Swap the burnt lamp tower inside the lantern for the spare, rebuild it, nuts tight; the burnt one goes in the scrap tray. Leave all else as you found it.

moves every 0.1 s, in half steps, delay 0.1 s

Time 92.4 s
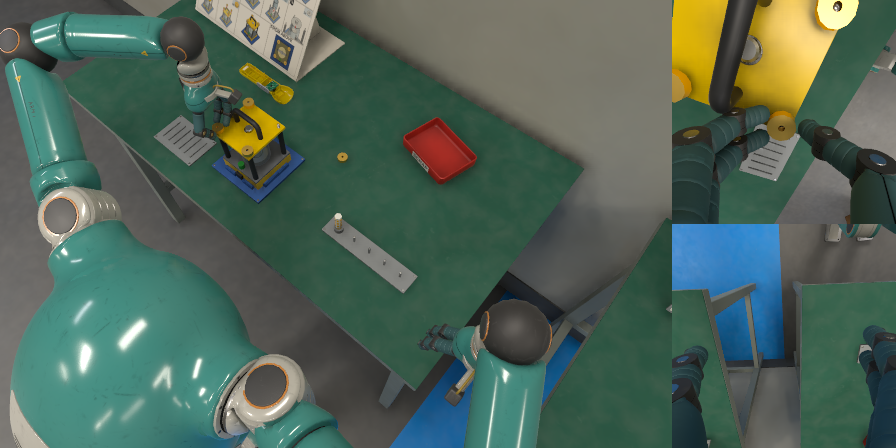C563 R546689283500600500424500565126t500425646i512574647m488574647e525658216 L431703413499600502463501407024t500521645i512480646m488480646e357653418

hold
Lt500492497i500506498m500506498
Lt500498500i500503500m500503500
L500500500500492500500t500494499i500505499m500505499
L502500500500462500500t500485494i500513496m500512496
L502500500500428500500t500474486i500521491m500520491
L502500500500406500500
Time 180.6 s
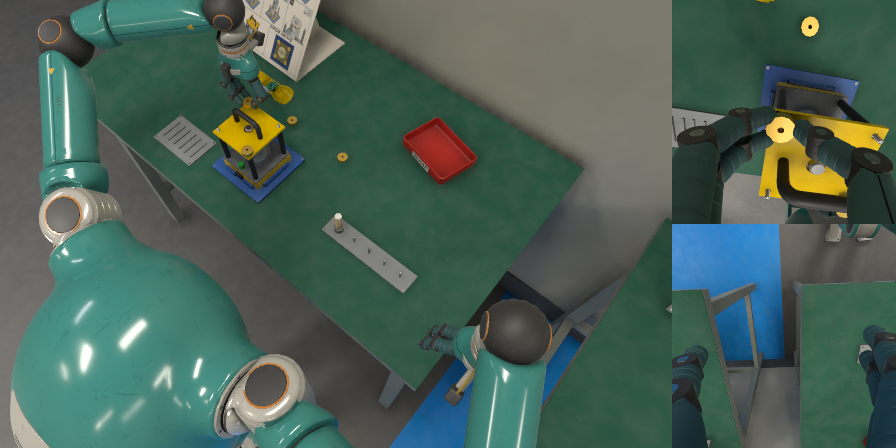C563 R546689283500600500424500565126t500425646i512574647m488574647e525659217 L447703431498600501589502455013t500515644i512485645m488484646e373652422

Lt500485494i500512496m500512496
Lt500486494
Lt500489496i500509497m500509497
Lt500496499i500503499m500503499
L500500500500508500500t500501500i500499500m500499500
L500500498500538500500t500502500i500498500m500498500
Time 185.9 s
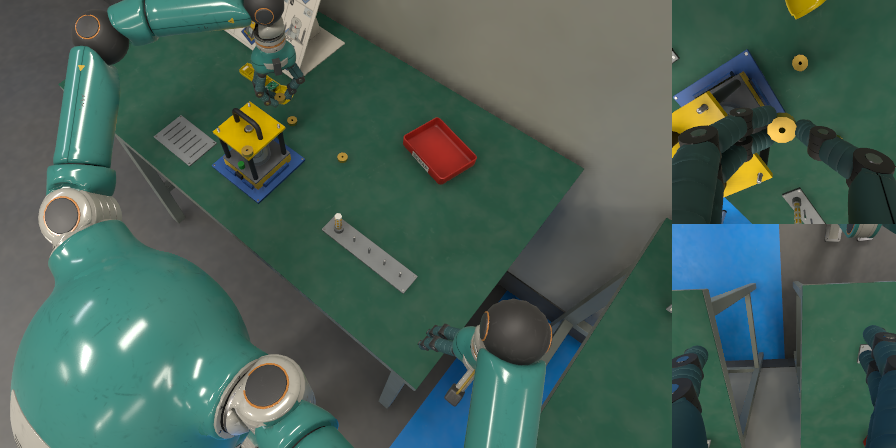C563 R546689283500600500424500565126t500425646i512574647m488574647e525659217 L468706435498600501596501529014t500517644i512486646m488485646e396651421

L553570508
L534576505500498498500
L520576503
L508574501t500491496i500507497m500508497
L502572500t500493498i500505498m500506498e503524507
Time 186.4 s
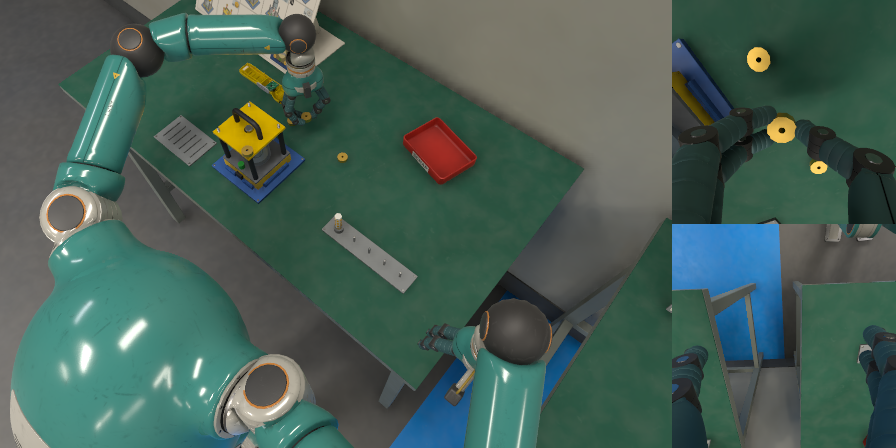C563 R546689283500600500424500565126t500425646i512574647m488574647e525659217 L477726436499600501596501529014t500516644i512486646m488485646e404661423

L500558500
L500540500t500492497i500506498m500507498
L500522500
hold
Lm500508497
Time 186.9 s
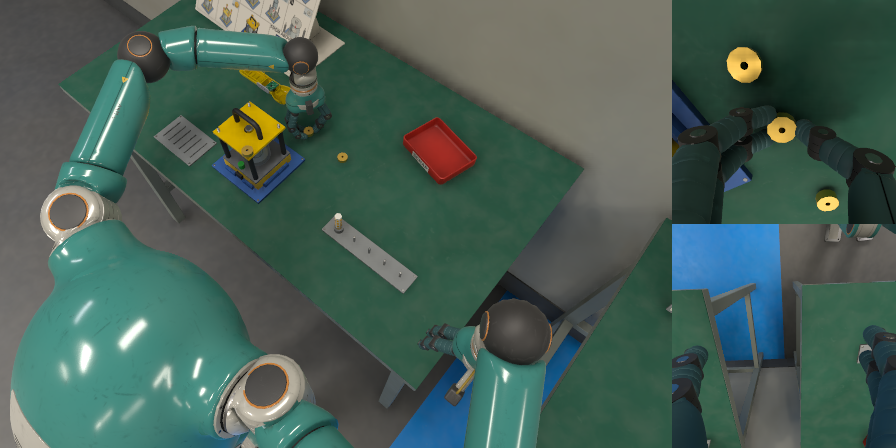C563 R546689283500600500424500565126t500425646i512574647m488574647e525658217 L477736436499600501596501529014t500517644i512486646m488484646e405664424

hold
L500500500
L500504500
L500508500
L500510500
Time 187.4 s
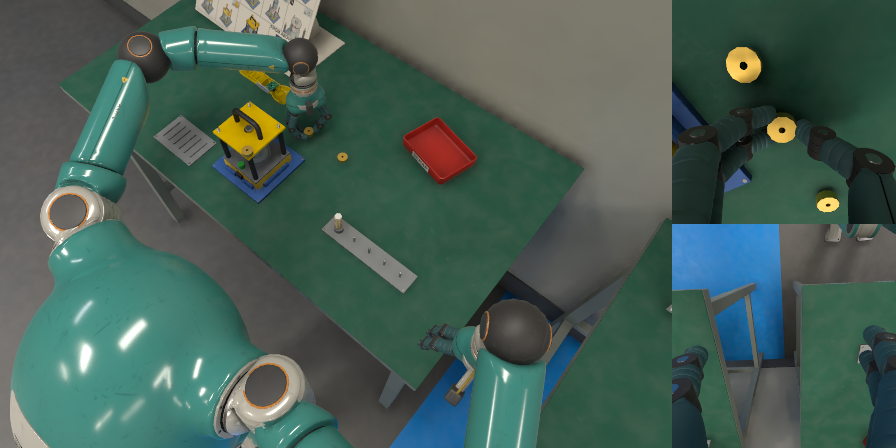C563 R546689283500600500424500565126t500425646i512574647m488574647e525658217 L477737436499600501596501529014t500517644i512486646m488484646e405665424

L500510500
L500500500t500491497
Lt500490496i500507498m500508497
hold
hold
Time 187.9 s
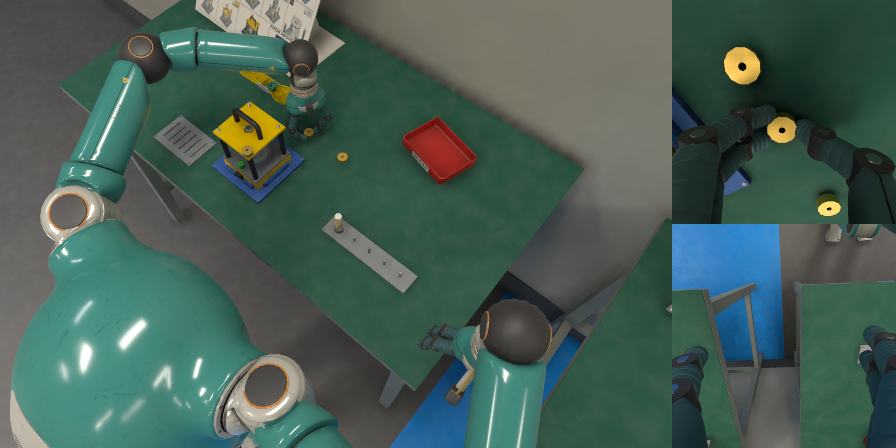C563 R546689283500600500424500565126t500425646i512574647m488574647e525658217 L477737436499600501596501529014t500517644i512486646m488485646e405665424

hold
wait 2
Lt500496499i500503499m500503499
L500498500t500501500i500499500m500499500
L500496500t500502500i500498500m500498500
L500484500t500503500i500497500m500497500
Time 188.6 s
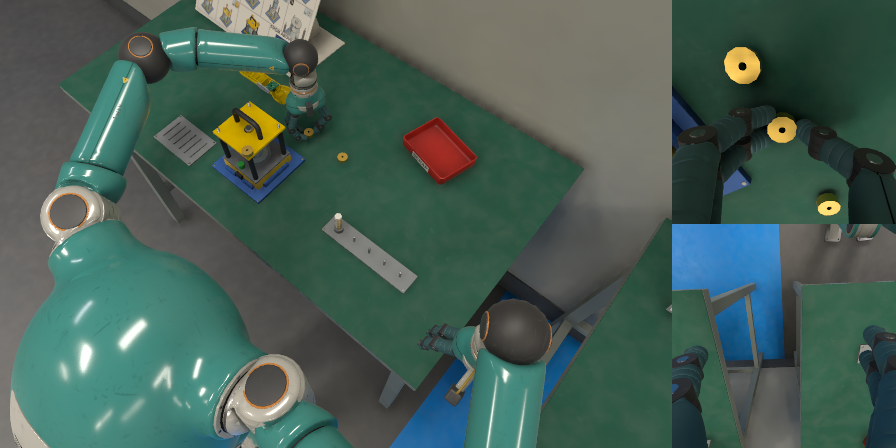C563 R546689283500600500424500565126t500425646i512574647m488574647e525658217 L477737436499600501596501529018t500518645i512484646m488483646e405665424

L500468500m500498500
L498442498
L495420493i500497500m500498500
L488412486
L483412479t500501500
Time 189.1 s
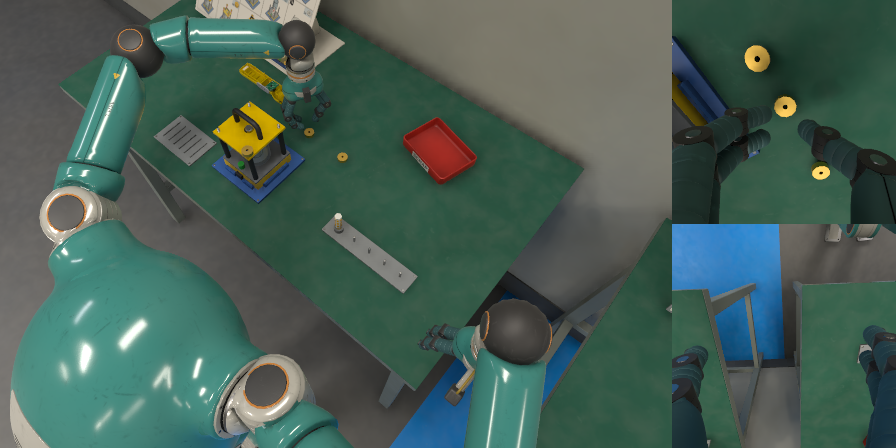C563 R546689283500600500424500565126t500425646i512574647m488574647e525658217 L476717434499600501596500529023t500520645i512481646m488480646e402658422

L481424477t500501501i500498501
L481440475500504502500
L485458480500518502500t500501501e485474492
L486470484500530500500
L488476484500536500500
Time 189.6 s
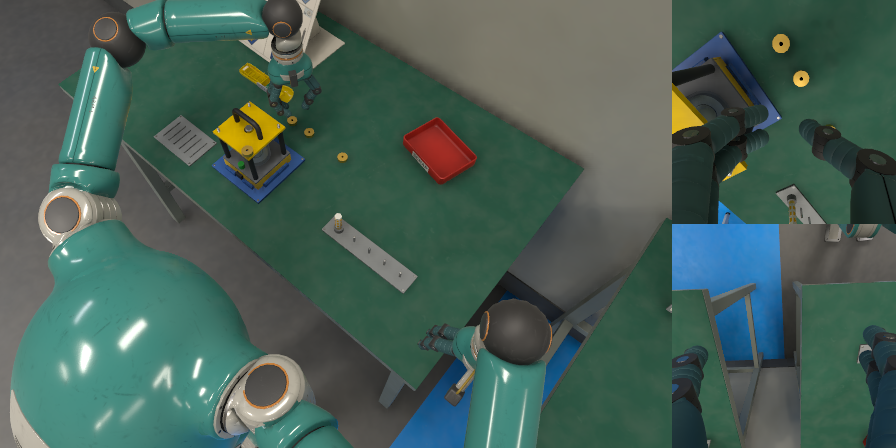C563 R546689283500600500424500565126t500425646i512574647m488574647e525658217 L472705428499600501598501518025t500522646i512479647m488480646e397650421

L488476484500538500500
L486476484500538500500
L485478482500536500500
L483478479500536502500
L483478479500538500500
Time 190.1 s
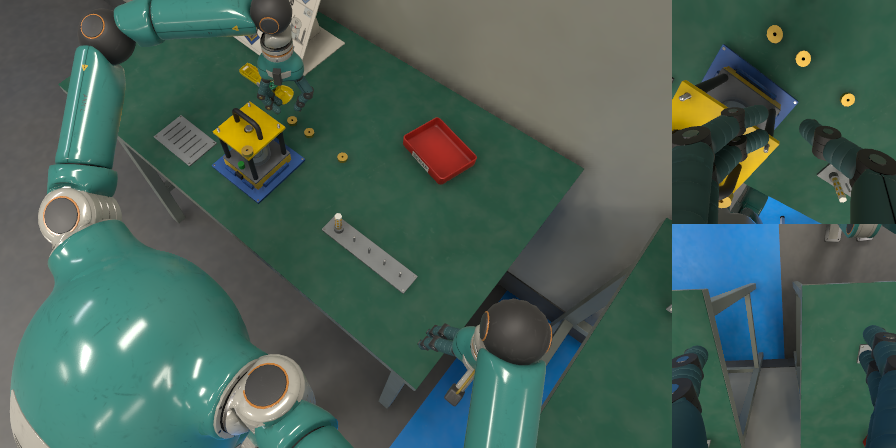C563 R546689283500600500424500565126t500425646i512574647m488574647e525658216 L468698424499600501598501483025t500522646i512479647m488480646e394649421

L481478477500538500500
L479476475500536500500
L478476470500536500500
L476478470500536502500
L476478470500538502500e482488495
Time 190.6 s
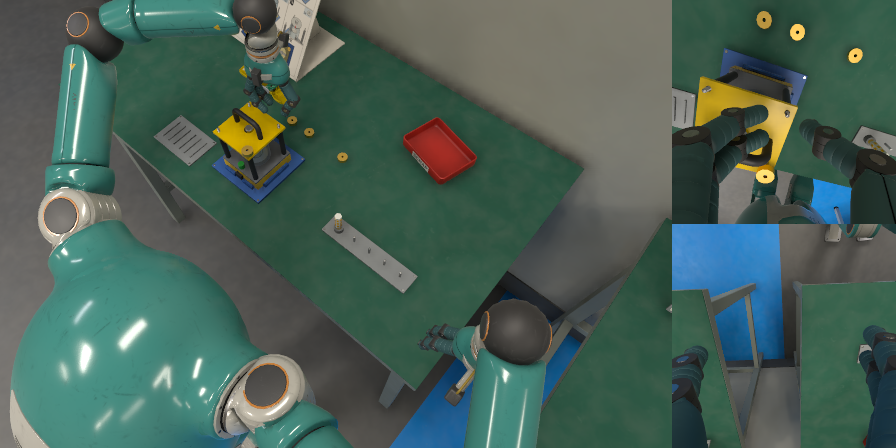C563 R546689283500600500424500565126t500425646i512574647m488574647e525658216 L462692416499600502586502449025t500522646i512479647m488480646e389647420

L476478470500536500500
L476478470500536500500
L478480472498536502500
L481484475498536502500
L483488477500536500500
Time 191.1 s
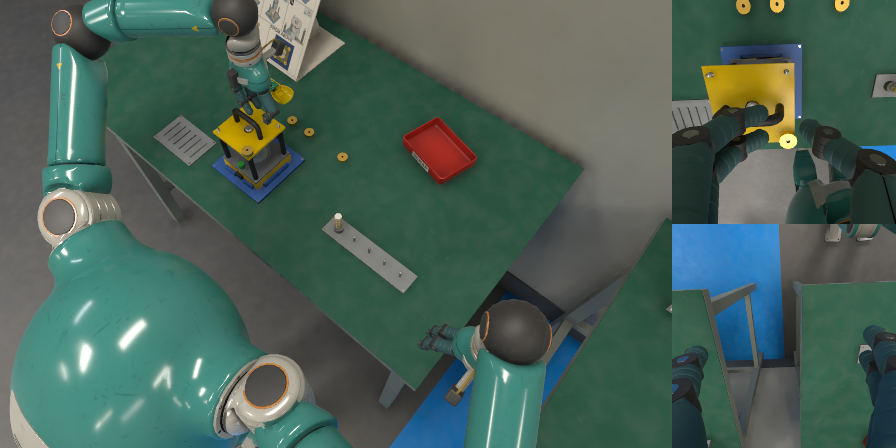C563 R546689283500600500424500565126t500425646i512574647m488574647e525658216 L456686408499600501564502423025t500522646i512479647m488480646e385645420

L485490482500536500500
L486494484500536500500
L488496484500536500500e490498499
L488500484500536500500e490496499
L485504482500526500500
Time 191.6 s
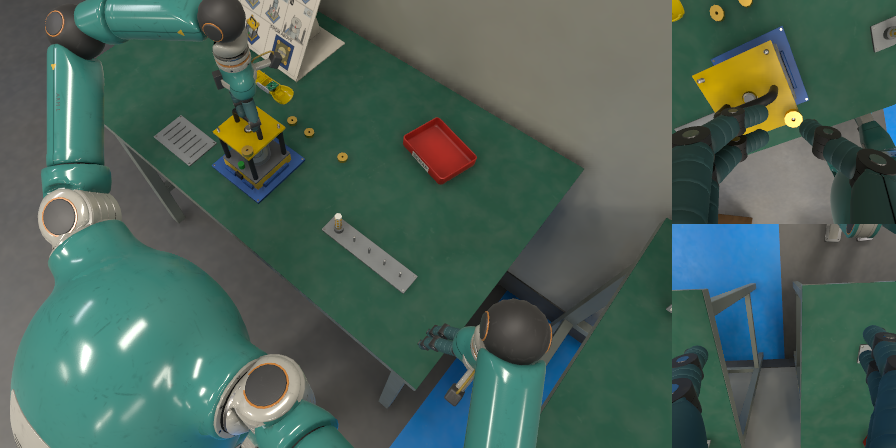C563 R546689283500600500424500565126t500425646i512574647m488574647e525658217 L452685403499600502531502405025t500522646i512479647m488480646e382645419

L481514477500516502500
L481538477
L485556480
L490556488
L495542495
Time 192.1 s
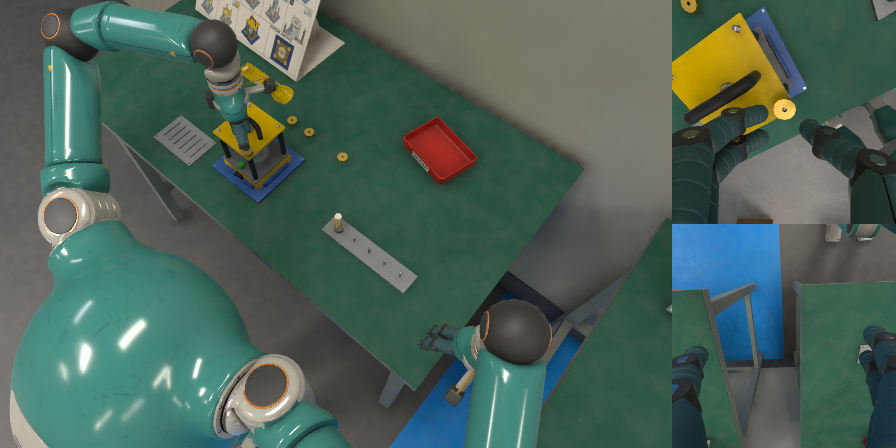C563 R546689283500600500424500565126t500425646i512574647m488574647e525658216 L448696398499600502527502404025t500522646i512479647m488480646e379649421

L500524500
hold
L500500500
hold
L500500500
L502504498
L504508499
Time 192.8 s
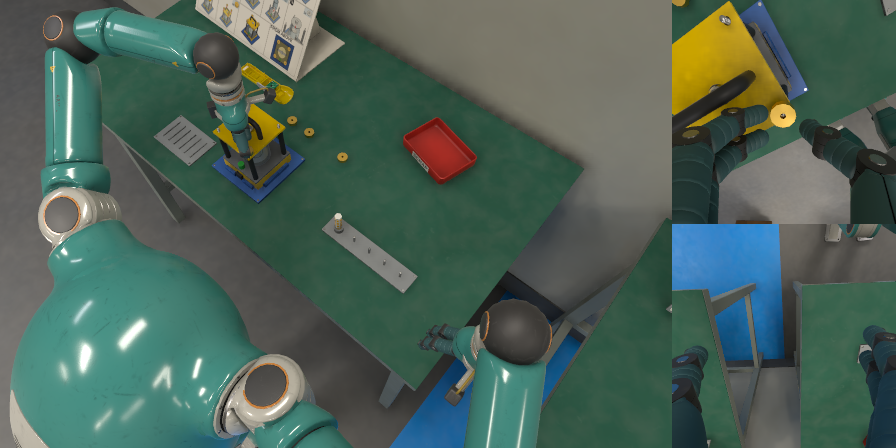C563 R546689283500600500424500565126t500425646i512574647m488574647e525658216 L448698398499600502527502404025t500522646i512479647m488480646e379650422

L504510499
L502510500
L500510500
L498512500
L500512500
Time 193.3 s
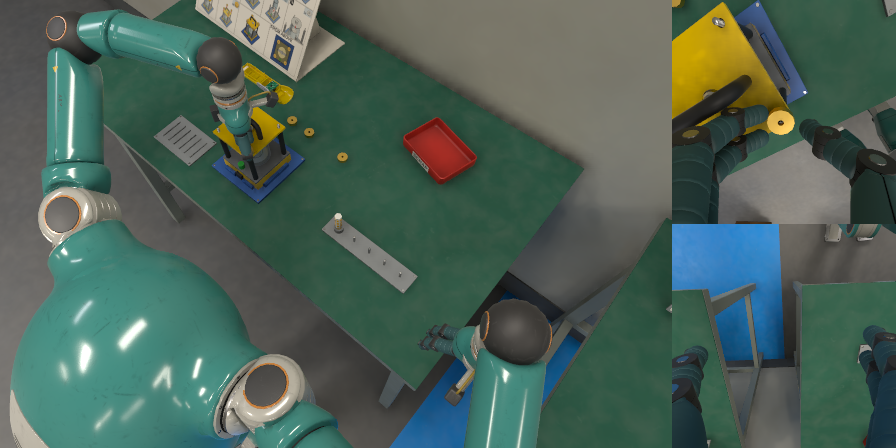C563 R546689283500600500424500565126t500425646i512574647m488574647e525658216 L449701398499600502527502404025t500522646i512479647m488480646e379651422

L500510500
hold
hold
hold
L500500502t500494500i500506500m500504501
L500502502
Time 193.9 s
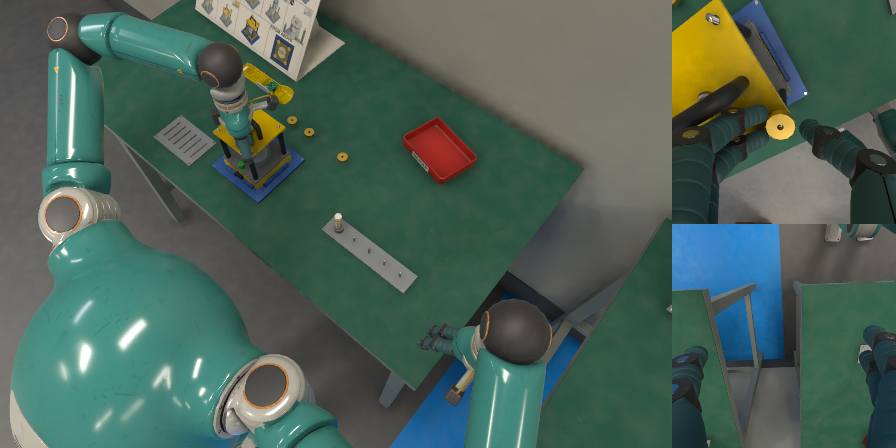C563 R546689283500600500424500565126t500425646i512574647m488574647e525658216 L449703398499600502527502404021t500519646i512481647m488481647e379652422

L500502502500498500500i500506500
L500500500500492500500t500499500i500505500m500506500e496494497
L502500500500460500500t500493497i500506498m500506498e495488495
L502500500500424500500t500485494i500510496m500510496
L502500500500402500500t500479490i500514493m500514493
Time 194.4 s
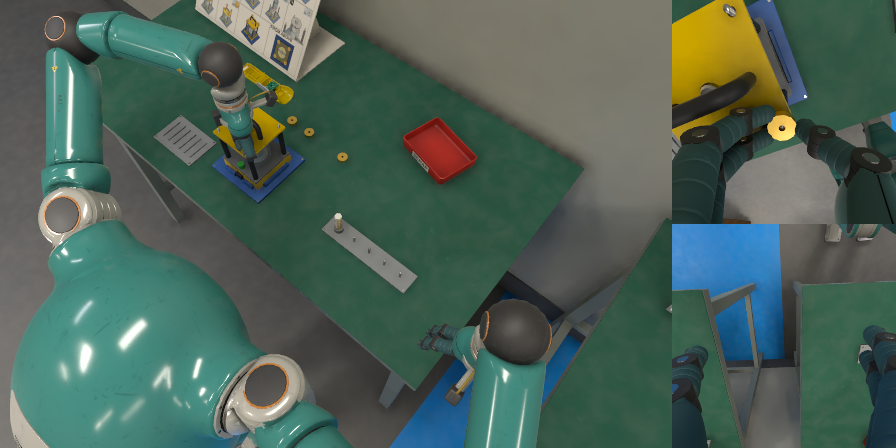C563 R546689283500600500424500565126t500425646i512574647m488574647e525658217 L449703398499600502554502416014t500517645i512485647m488485647e379650422

L502500500500392500500t500481491i500513494m500513494
L502498502500390500500t500481491i500514494m500514494e495484493
L500498502500390500500
L500498502500390500500
L500498502500390500500e493486493
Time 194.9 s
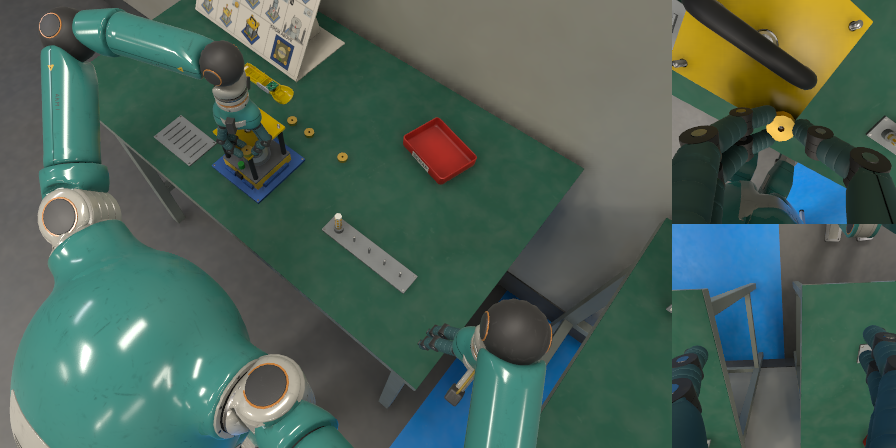C563 R546689283500600500424500565126t500425646i512574647m488574647e525658216 L449703399499600501600501502013t500515645i512485646m488485646e378647420

L500498502500390500500
L500498500500398500500
L500498500500436500500
L500498500500478500500
hold
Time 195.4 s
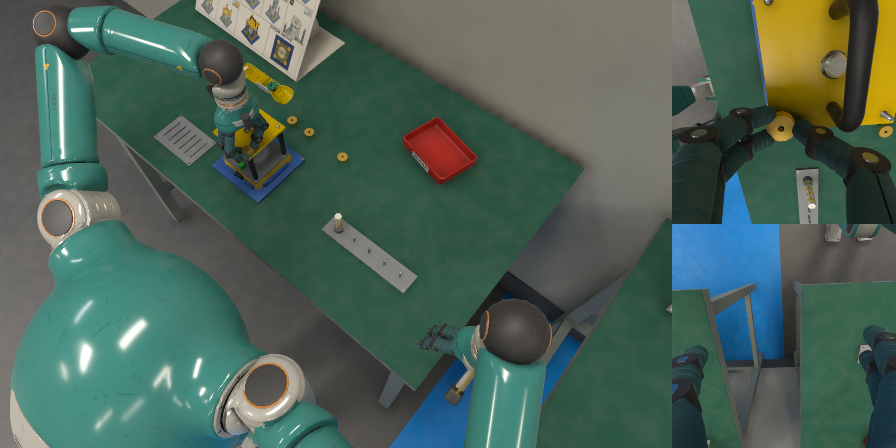C563 R546689283500600500424500565126t500425646i512574647m488574647e525658217 L449703399499600501575500566013t500515645i512485646m488485646e377645419

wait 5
L500496500t500490497i500507498m500507498
Lt500501500i500501500m500501500
Lt500501500i500499500m500499500
L500498500500508500500t500502499i500497499m500497499
L500500500500540500500t500503499i500497499m500497499e500500500
L500500498500576500500
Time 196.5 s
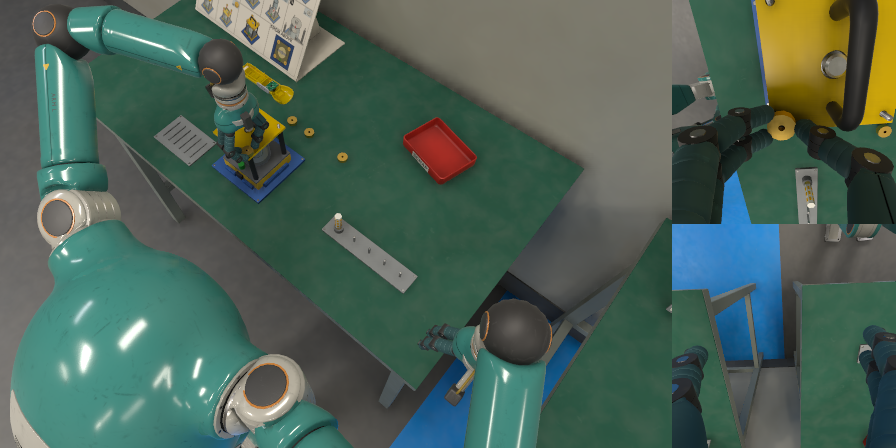C563 R546689283500600500424500565126t500425646i512574647m488574647e525658217 L449703399499600501583500556019t500518645i512482646m488482646e377645419

L500500498500598500500i500498500m500498500
L500500498500606500500m500499500e503508505
L500500498500610500500
L498500498500610500500t500501501
L498502498500610500500i500499501e501512506
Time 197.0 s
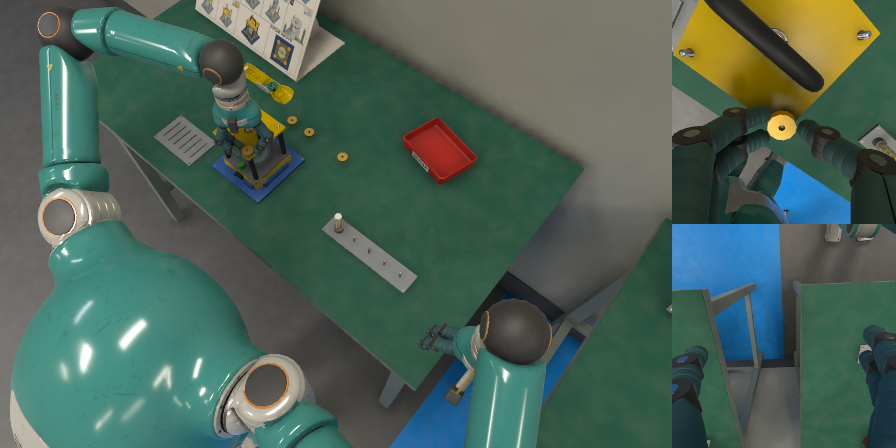C563 R546689283500600500424500565126t500425646i512574647m488574647e525658217 L449702398499600501596502472022t500520645i512481646m488480646e378648421

L498500500500610498500m500499501
L498500500500610498500
L498500500500602500500e501510504
L500500500500564500500
hold
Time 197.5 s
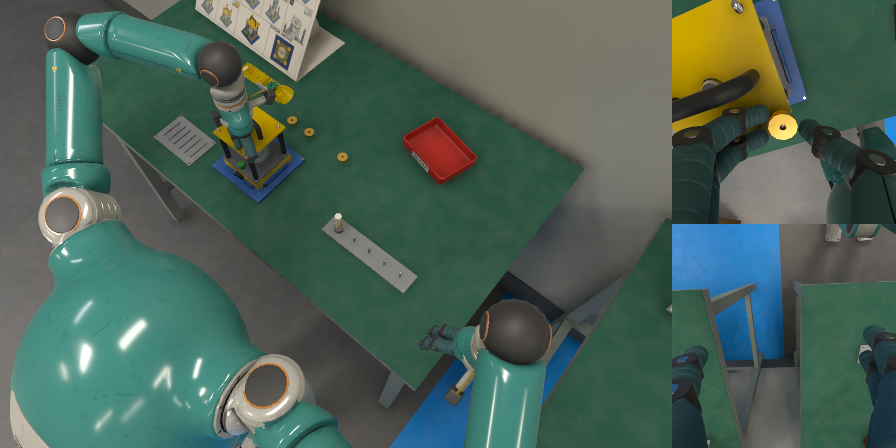C563 R546689283500600500424500565126t500425646i512574647m488574647e525659217 L449703398499600502528502404024t500521646i512480647m488479647e378651422

hold
L498500500500500500500
Lt500496500i500504500m500505500
L500500498t500493498i500507498m500506498
L502502498t500497500i500504500m500504500
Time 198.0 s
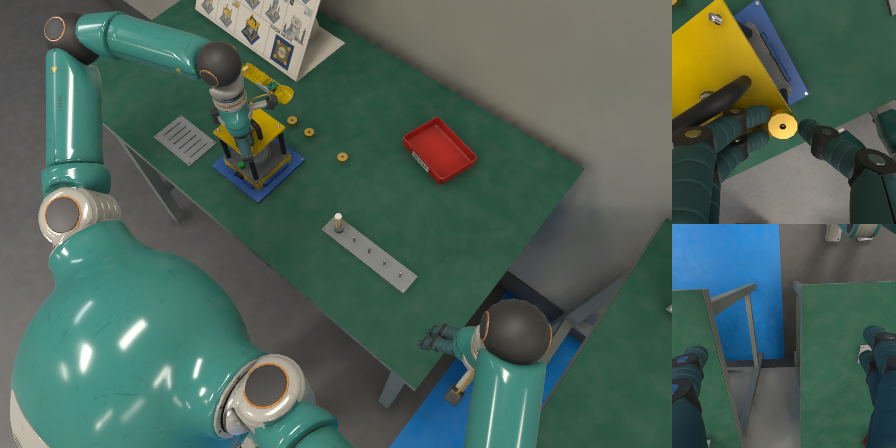C563 R546689283500600500424500565126t500425646i512574647m488574647e525659217 L448703398499600502527502404019t500519645i512482647m488482647e378651422

Lt500493498i500506498m500505498
L500500500500492500500t500488495i500511496m500509497
L500500500500458500500t500484493i500514494m500512495
L502500500500422500500t500487494i500512495m500510496
L502500500500402500500t500489496i500510497m500507498e501486494
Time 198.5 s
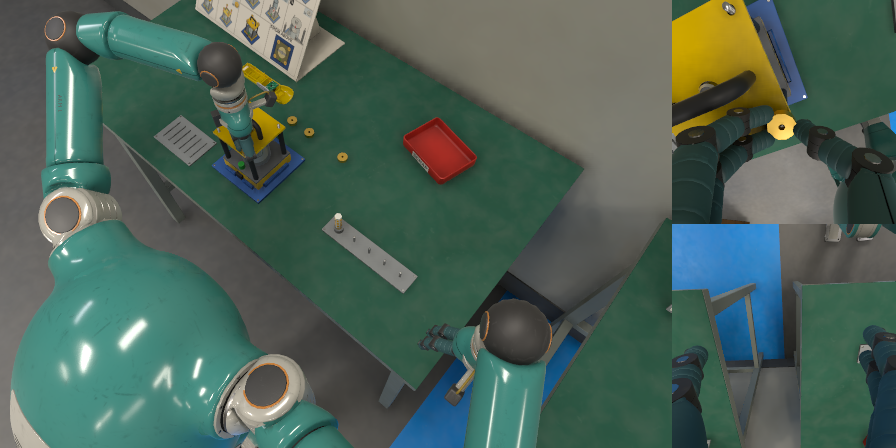C563 R546689283500600500424500565126t500425646i512574647m488574647e525659217 L449703398499600502562502422015t500516645i512484646m488485645e379651422

L502500502500394500500t500492497i500508498m500505499
L502500502500392500500t500490496i500509497m500506498
L502500502500390500500t500489496i500511497m500508498e495486493
L502500502500390500500t500488495i500511496m500508497
L499500504500390500500
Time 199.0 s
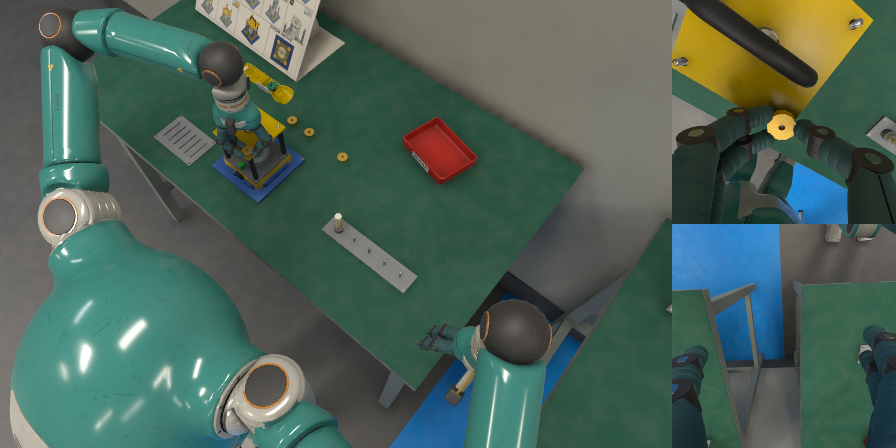C563 R546689283500600500424500565126t500425646i512574647m488574647e525658216 L449703398499600501599501513015t500517645i512484646m488485646e378647420

L499500504498390500500t500489496e495488493
L500500502498398500500
L498500502500438500500t500490496i500509497m500507498
L498500500500478500500t500492497i500508497m500505498
L500500500t500493498i500506498m500503499
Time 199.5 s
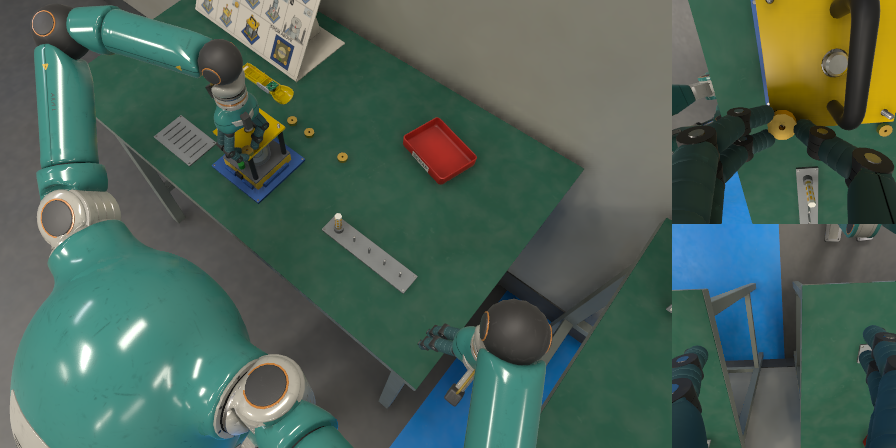C563 R546689283500600500424500565126t500425646i512574647m488574647e525658216 L449703399500600500575500566015t500517645i512484646m488485646e377645419

hold
Lt500493498
hold
L500502500
Lt500494498
Li500506498
Lm500503499
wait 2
Lt500497499i500503499m500502499
L500502500500508500500t500501500i500501500m500501500
L500502500500540500500t500502500i500499500m500498500
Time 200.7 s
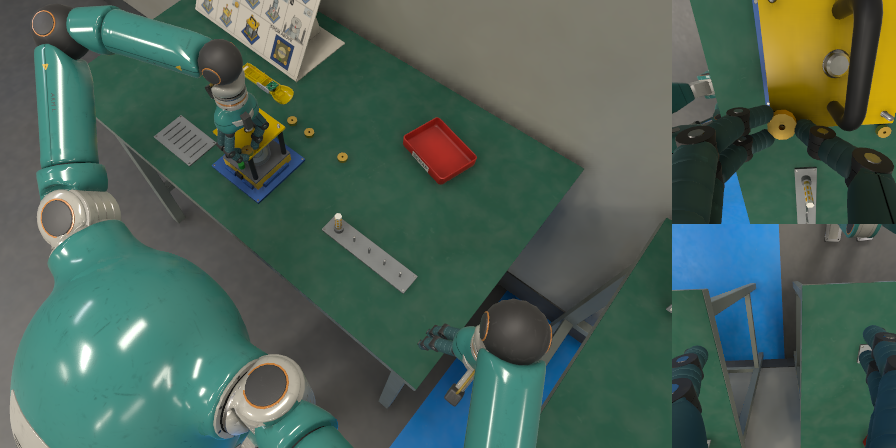C563 R546689283500600500424500565126t500425646i512574647m488574647e525658216 L449703399500600500576500565017t500518645i512483647m488485646e377645419

L500502500500576500500t500503500i500497500m500497500e504506503
L500500498502598500500
L500500498502608500500m500498500
L500500498500610500500e505510505
L500500498500610500500m500498500
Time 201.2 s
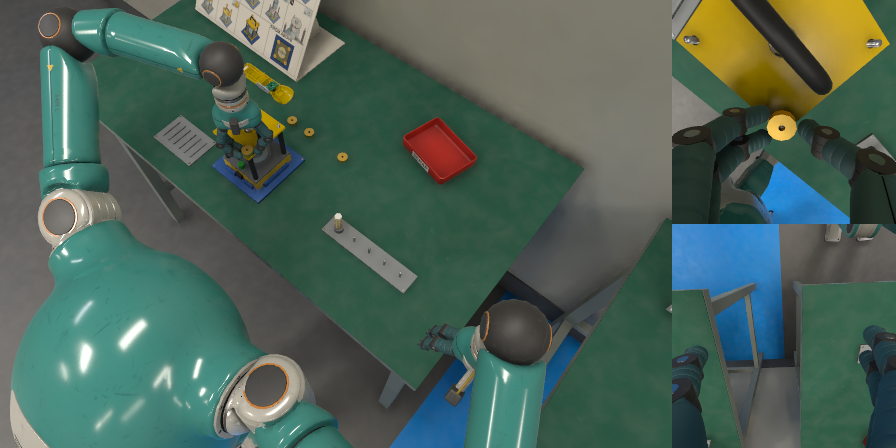C563 R546689283500600500424500565126t500425646i512574647m488574647e525659217 L449703398499600501598502482022t500521645i512480647m488482646e378648420

L500500498500610500500t500501500
L498500500500610500500e501512506
L498500500500610500500
L498500500500602500500
L498500500500564500500e500506502
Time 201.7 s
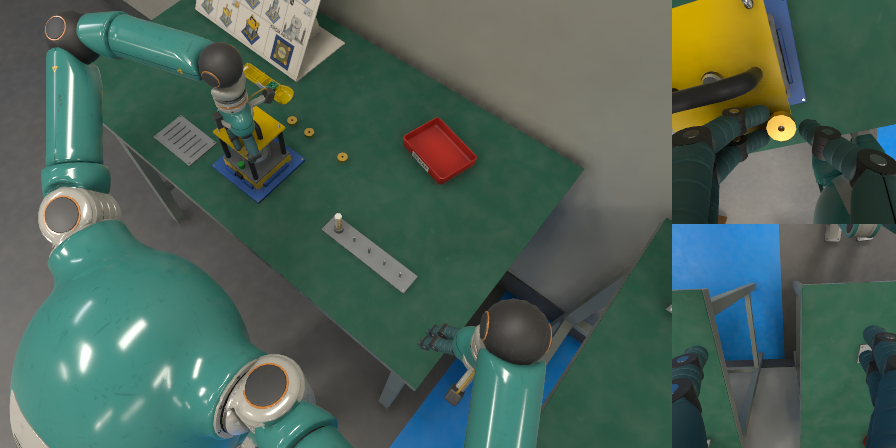C563 R546689283500600500424500565126t500425646i512574647m488574647e525658216 L449703398499600502536502407024t500521645i512480647m488480646e379651422

L500500500
hold
L500500500498500500500
hold
L500500500500500500500
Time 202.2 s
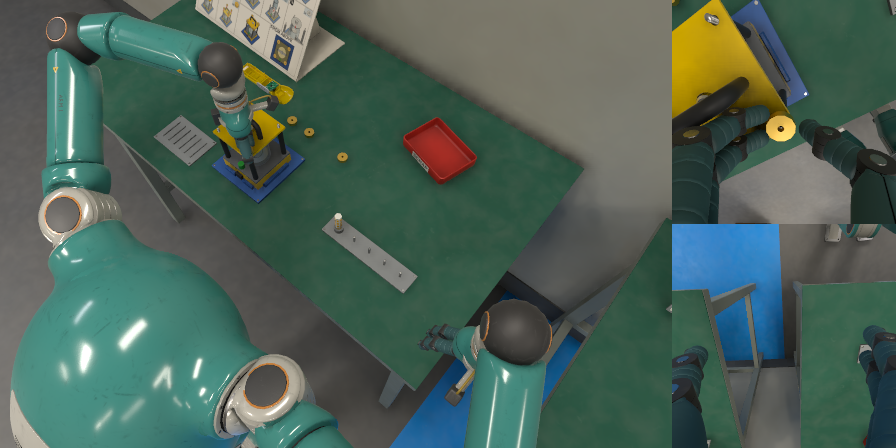C563 R546689283500600500424500565126t500425646i512574647m488574647e525658217 L449703398499600501527501404024t500521645i512480647m488480646e379651422

Lt500496500i500504500m500503500
Lm500504500
L500498500500498500500t500498500i500501500m500501500
Lt500494498i500505498m500505499
L500498500500492500500t500486494i500511495m500510496
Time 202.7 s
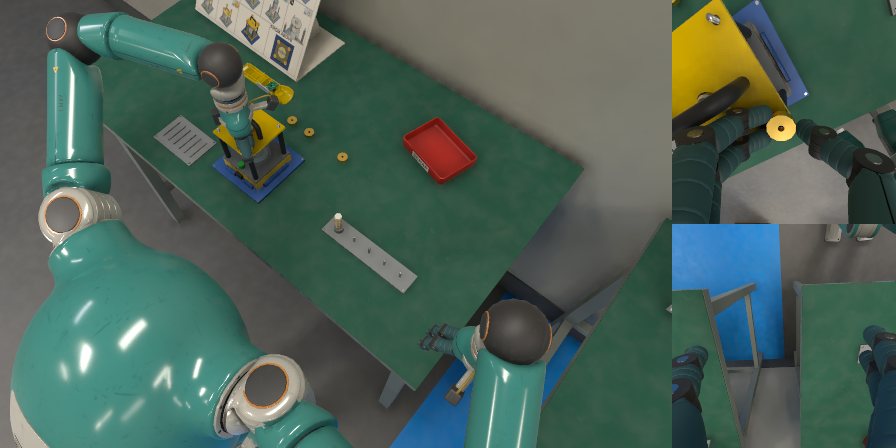C563 R546689283500600500424500565126t500425646i512574647m488574647e525658217 L449703398499600502527502404018t500518645i512482646m488482646e379651422

L502500500500460500500t500490496i500508497m500508497
L502500500500424500500t500490496i500509497m500508497
L502498502500402500500t500489495i500509497e495484493
L502498502500392500500t500487495i500511497m500509497
L500498502500392500500m500510497
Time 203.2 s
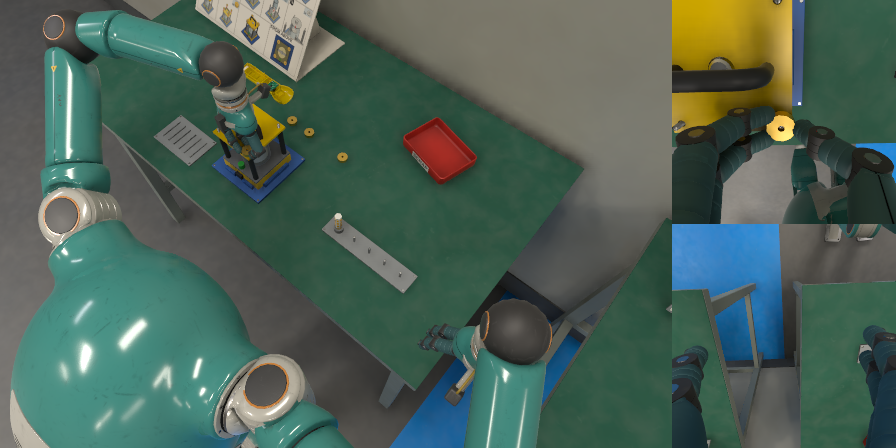C563 R546689283500600500424500565126t500425646i512574647m488574647e525658217 L449703398499600501583502444014t500516644i512485646m488484645e378649421

L500498502500390500500t500485493i500512495m500511496e497486493
L500500502500390500500t500483493i500513495m500512496
L500500502500390500500t500485493i500512495m500510496
L500498502500390502500t500486494i500511496m500509497e497486492
L500498500500398502500t500487494i500510496
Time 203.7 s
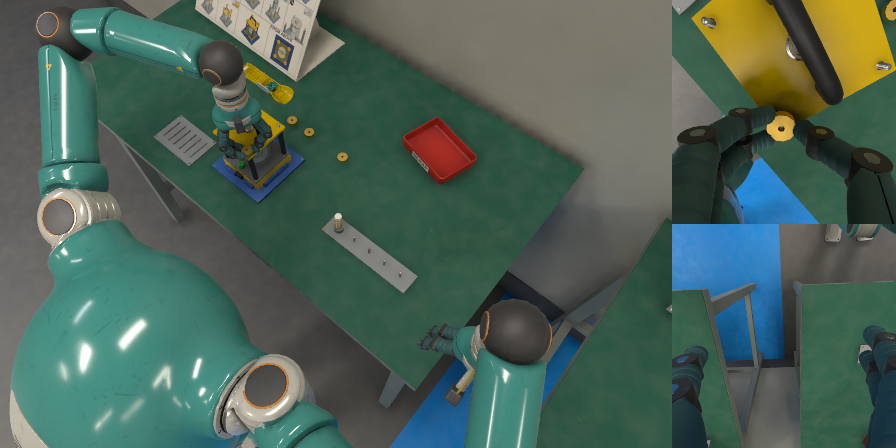C563 R546690283500600500424500565126t500425646i512574647m488574647e525658216 L449703399499600501586501551013t500516644i512485646m488485645e377646419

L500500500500436500500t500488495i500509497m500508498
hold
Lt500489495
L500500500500500500500t500489496i500509497m500507497
Lt500492497i500506498m500505498
Lt500497499i500502499m500502499
L500500500500508500500t500501500i500499500m500499500
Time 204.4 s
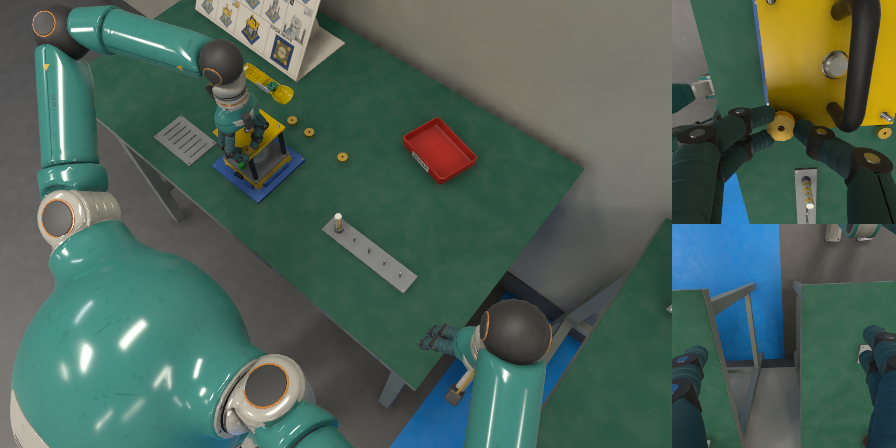C563 R546689283500600500424500565126t500425646i512574647m488574647e525659217 L449703399499600500575500566014t500516645i512484646m488484646e377645419

L500500500500540500500t500502500i500498500m500498500
L500500498500576500500t500502500i500498500m500498500e502502502
L500500498500598500500m500498500
L500500498500608498500
L500500498500610498500
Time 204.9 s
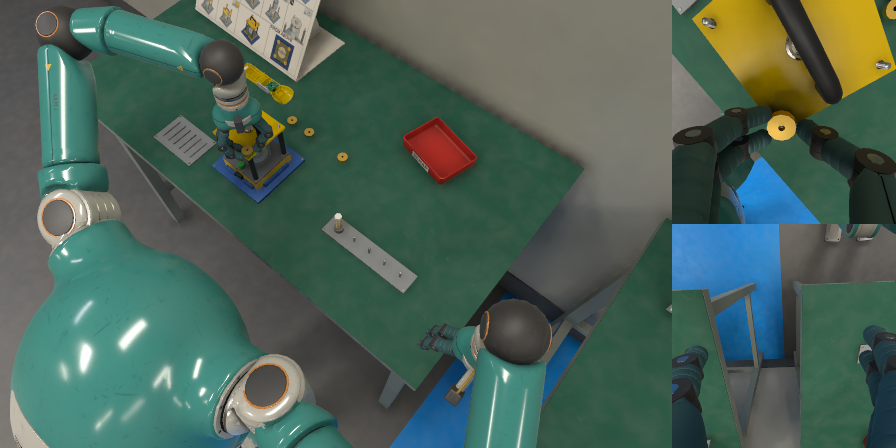C563 R546689283500600500424500565126t500425646i512574647m488574647e525658217 L449703399499600501600501503020t500519645i512481646m488482646e378647420

L498500498500610500500e503510505
L498500498500610500500t500501500i500499500m500499500
L498500500500610500500
L498500500500610500500e501512506
L498500500500602500500
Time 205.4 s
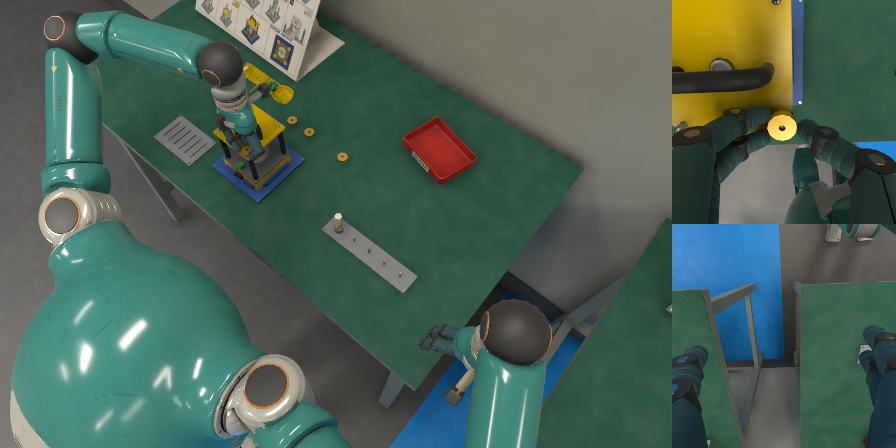C563 R546689283500600500424500565126t500425646i512574647m488574647e525659217 L449703398499600501544502410022t500520645i512481646m488481646e379651422

L500500498500564498500t500501500
L500502500500522500500i500499500
Lm500499500
Lt500501500
Lt500497500i500504500m500503500
Li500503500m500502500
Lt500488496i500510497m500509497
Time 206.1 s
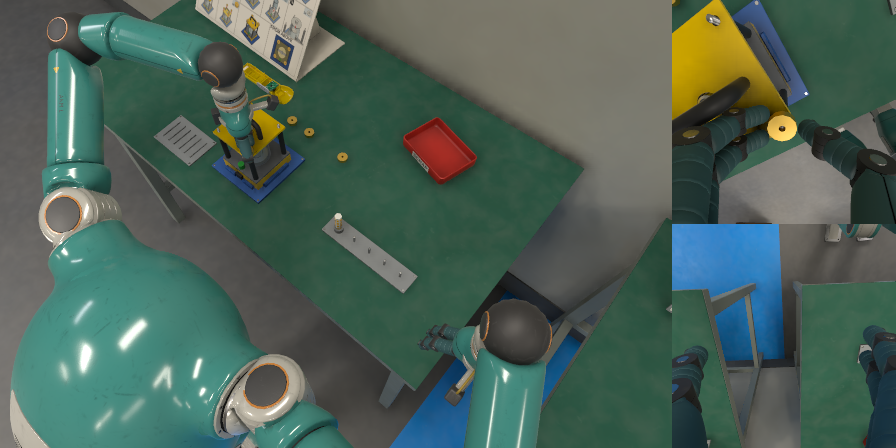C563 R546689283500600500424500565126t500425646i512574647m488574647e525658217 L449703398499600501527502404021t500520645i512481646m488481646e379652422

L500498500500498500500t500499500i500501500m500501500
L500498500500492500500t500489496i500509497m500508498
L500498500500460500500t500479490i500517493m500515494
L502500500500422500500t500474487i500520491m500519492e497486493
L502500500500402500500t500477488i500518492m500517493
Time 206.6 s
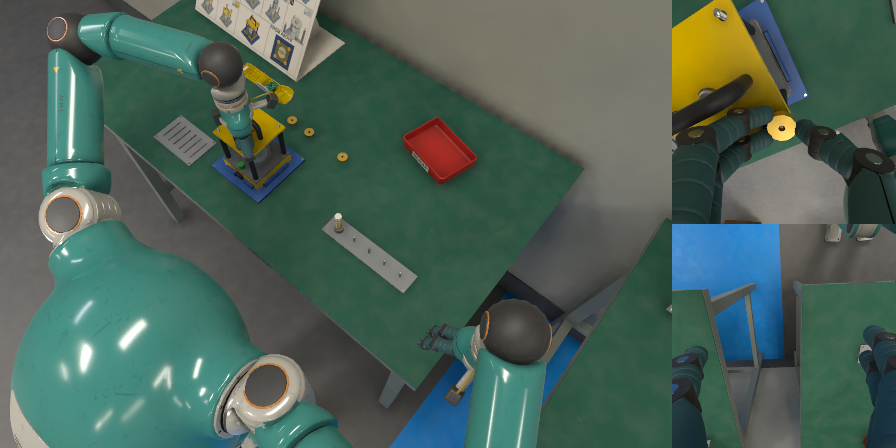C563 R546690283500600500424500565126t500425646i512574647m488574647e525659217 L449703398499600501554502416014t500516644i512485645m488484645e379650422

L502498502500394500500t500478490i500517494
L500498502500390500500t500481491i500515494m500516494e497486493
L500498502500390500500t500482492i500514495m500515494
L500498502500390500500t500483493i500513495m500514495
L500498502500390500500t500484493i500512495e497484492
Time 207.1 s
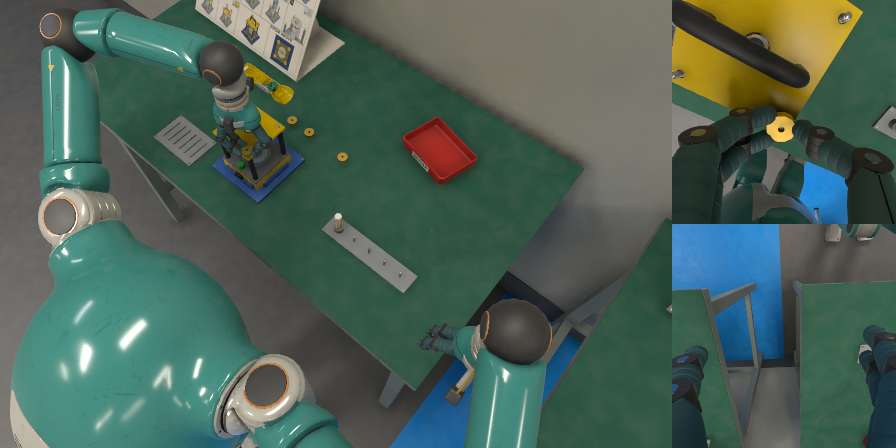C563 R546689283500600500424500565126t500425646i512574647m488574647e525658217 L449703399499600501600501492013t500515644i512486646m488484645e378647420

L500498500500390500500t500485493m500513495
L500498500500396500500t500486494i500511496m500513496
L500500500500436500500i500510497m500512496
Lt500487495
Lt500488495i500509497m500511496
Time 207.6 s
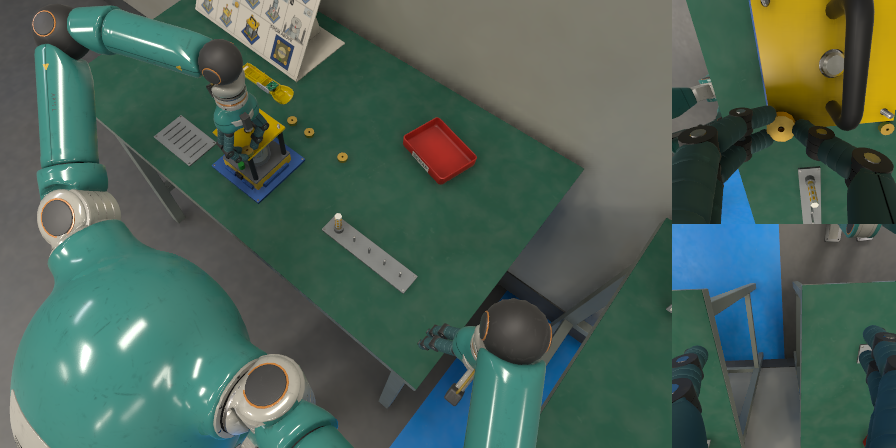C563 R546689283500600500424500565126t500425646i512574647m488574647e525658216 L449703399500600501575500566014t500516644i512485646m488484646e377645419

hold
Lt500491497i500506498m500508498
Lt500497499i500502499m500503499
L500500500500508500500t500501500i500499500m500499500
L502500500500540500500t500502500i500498500m500498500e502500500
L502500498500576500500t500502500i500498500m500498500
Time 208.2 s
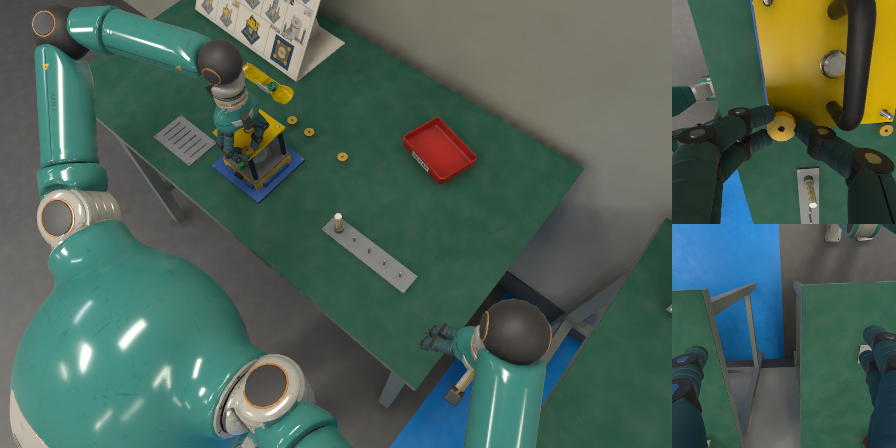C563 R546689283500600500424500565126t500425646i512574647m488574647e525658216 L449703399499600501583500556018t500518645i512483646m488482646e377645419

L500500498500598500500
L500500498500606500500e503510505
L500500498500610500500
L500500498500610500500i500498500
L498500500500610500500e501512506
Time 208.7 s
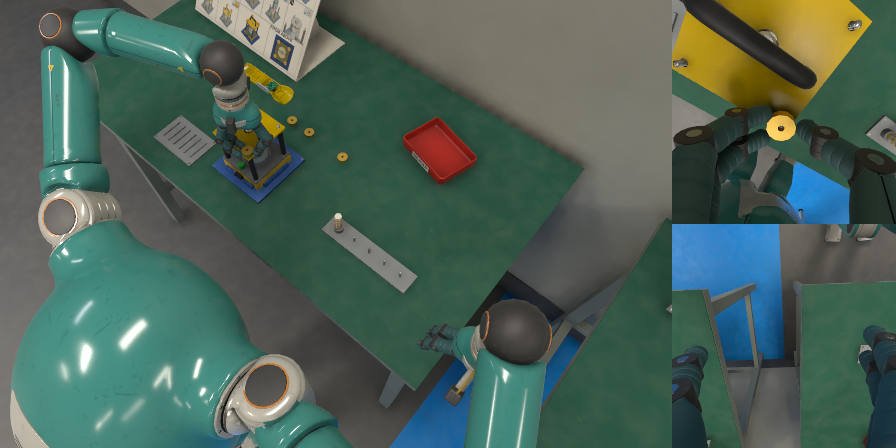C563 R546689283500600500424500565126t500425646i512574647m488574647e525659217 L449703398499600501588502453021t500519645i512481647m488481646e379649421

L498500500500610498500
L498500500500610498500t500501500
L498500500500602500500t500502500m500499500e501510504
L498500498500564500500
L500500498500522500500
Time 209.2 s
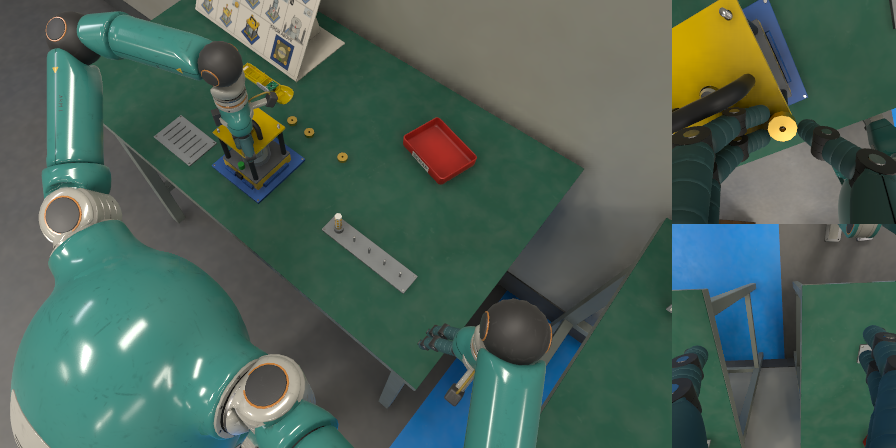C563 R546689283500600500424500565126t500425646i512574647m488574647e525659217 L449703398499600501528502404023t500521645i512480647m488480646e379651422

L500500500500504500500
hold
Lt500497500i500504500m500504500
Li500503499m500503499
L500502500t500488496i500510497m500510497
L500502500500498500500t500499500i500501500m500501500
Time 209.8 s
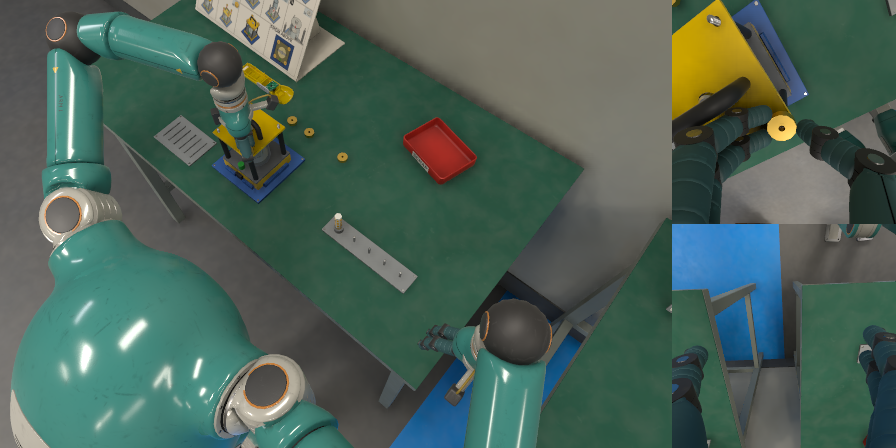C563 R546689283500600500424500565126t500425646i512574647m488574647e525659217 L449703398499600501527502404016t500517644i512483646m488484645e379651422

L500500500500492500500t500490496i500509497m500508498
L500500500500460500500t500480491i500516494m500515494
L500500502500422500500t500476488i500520492m500519492
L502500502500402500500t500479489i500517493m500516493e497484493
L502500502500394500500t500480491i500516494m500515494
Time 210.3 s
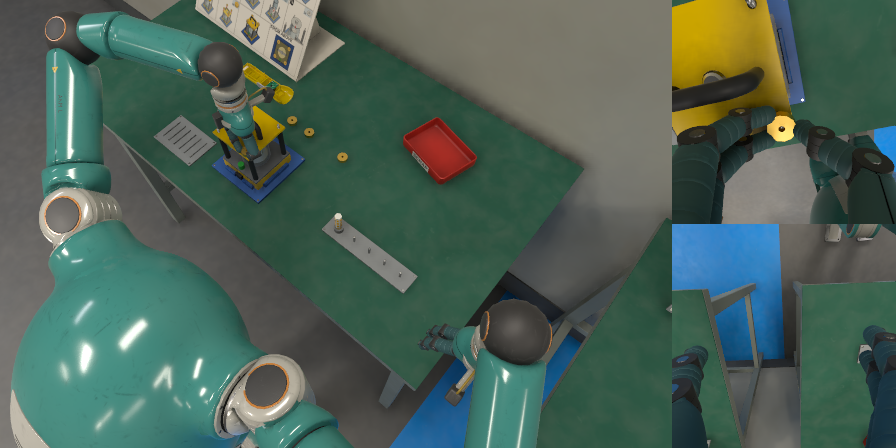C563 R546689283500600500424500565126t500425646i512574647m488574647e525659217 L449703398499600501577502436013t500516644i512485645m488486645e378650421

L502500502500392500500t500482492i500514495m500514495
L502500502500390500500m500513495e497486493
L500500502500390500500t500484493i500513495
L500500502500390500500m500512496
L500500502500390500500t500485494i500512496e495488493
